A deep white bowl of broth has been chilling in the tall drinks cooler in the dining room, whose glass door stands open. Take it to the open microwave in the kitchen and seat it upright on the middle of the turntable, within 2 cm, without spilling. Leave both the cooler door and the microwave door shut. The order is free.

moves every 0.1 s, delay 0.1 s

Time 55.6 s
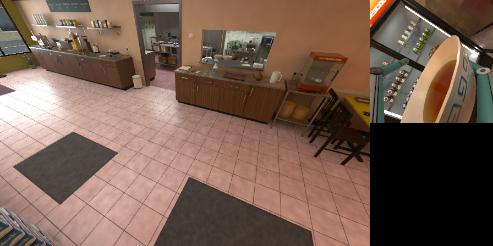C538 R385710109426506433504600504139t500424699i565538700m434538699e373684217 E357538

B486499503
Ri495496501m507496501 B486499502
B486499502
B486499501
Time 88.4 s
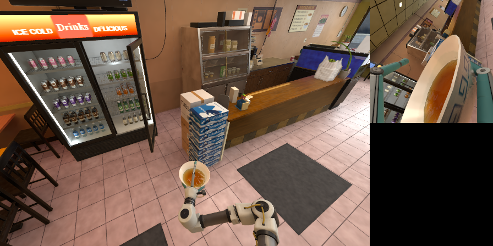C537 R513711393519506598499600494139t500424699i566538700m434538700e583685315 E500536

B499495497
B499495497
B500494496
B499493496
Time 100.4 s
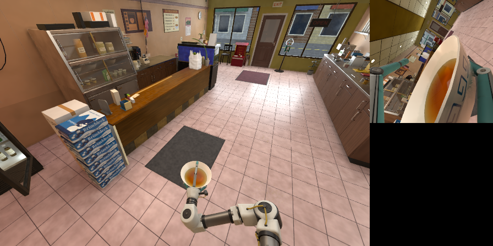C536 R519711393519505598499600495139t500424699i566538699m434538699e591684315 E500536

B503496498
Rm505496501 B505495498
B506495497
B506494496
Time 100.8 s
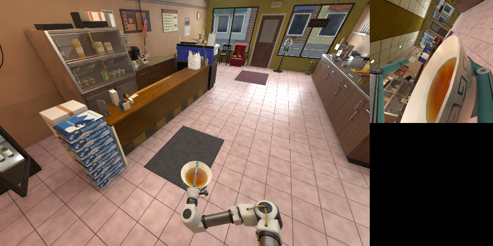C536 R519711393519505598499600495139t500424699i566538699m434538699e592684314 E500536

Ri495497501 B507493496
B507493497
B507493497
B507493496
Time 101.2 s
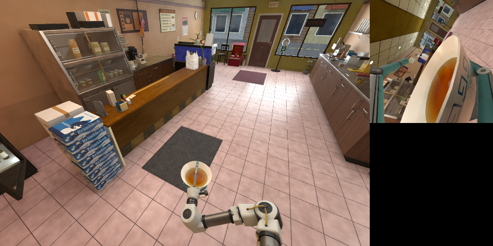C537 R519711393519505598499600495139t500424699i566538699m434538699e591684314 E500536

B507493496
B507493496
B506494497
B505495497
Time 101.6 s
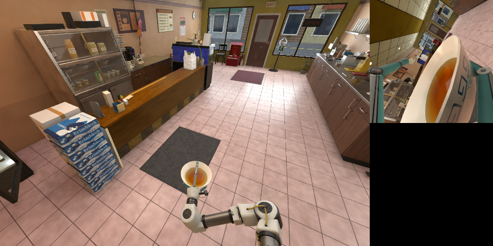C537 R519711393519505598499600495139t500424699i566538699m434538699e591684314 E500536

B504495498
B504496498
B503497499
Ri496496502m506495502
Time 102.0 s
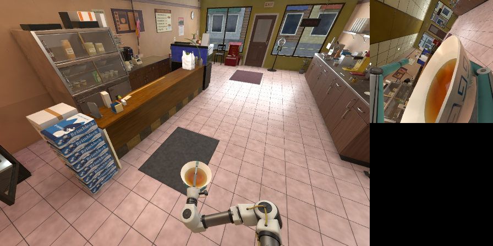C537 R518711393519505598499600495139t500424699i566538699m434538699e591684314 E500536

hold
B501499499
B502498498
Ri494496501m506495501 B503497498
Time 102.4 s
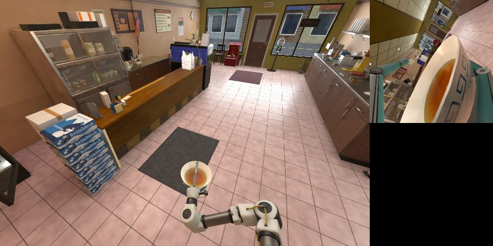C536 R519711393519505598499600495140t500424699i567538700m434538700e591684314 E500536

R500498499i494496501 B504496498
B505495497
B506494497
Rm506496501 B507493497
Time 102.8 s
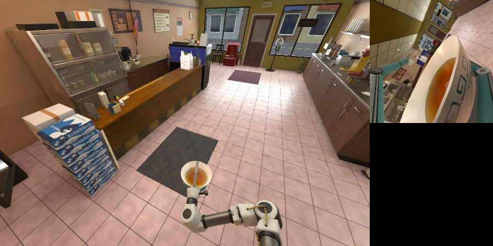C537 R519711393519505598499600495139t500424699i566538700m434538700e591684314 E500536

B507493496
B507493496
B507493496
B507493496
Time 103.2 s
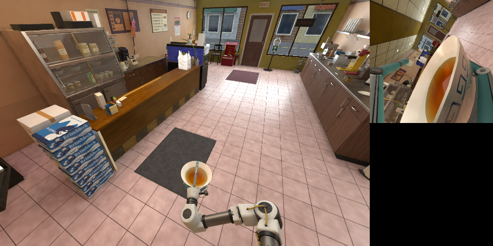C536 R519711393519505598499600495139t500424699i566538700m434538700e591684314 E500536

Rm506496500 B507493496
Ri494496500 B507493497
B506494497
B505495498
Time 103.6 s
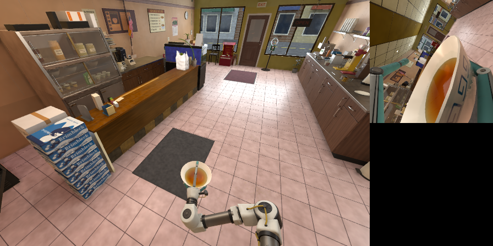C537 R519711393519505598499600495139t500424699i565538699m434538699e591684314 E500536

B504496498
Rm505496501 B503497498
Ri495497502m505496502
B501499500
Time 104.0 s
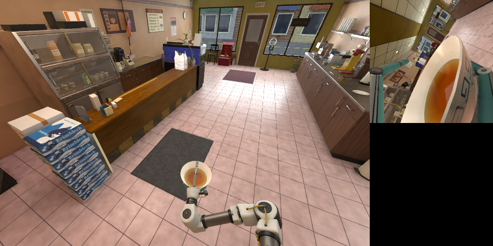C537 R518711393519505598499600495139t500424699i565538699m435538699e591684314 E500536

Ri495496502m505496502
B501498499
B502497498
B504496498
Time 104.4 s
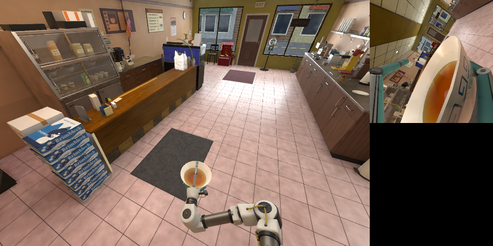C537 R519711393519505598499600495140t500424699i566538700m434539699e591684314 E500536

B505495498
B506495497
B506494496
B507493496
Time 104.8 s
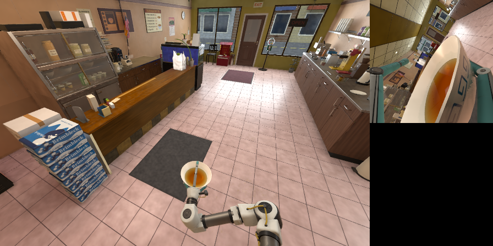C537 R519711393519505598499600495140t500424699i566538700m434539699e591684314 E500536

B507493497
B507493496
Rm506495501 B507493496
Ri495495501 B507493496
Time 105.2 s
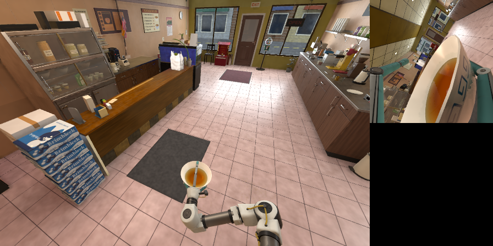C537 R519711393519505598499600495140t500424699i566538700m434539699e591684314 E500536

B507493497
Rm506495502 B506494497
B505495497
B504495497
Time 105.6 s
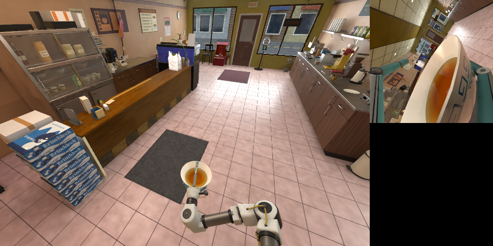C537 R518711393519505598499600495139t500424699i566537699m434538700e591684314 E500536

Ri495497501 B504496498
B503497499
hold
Rm506495501
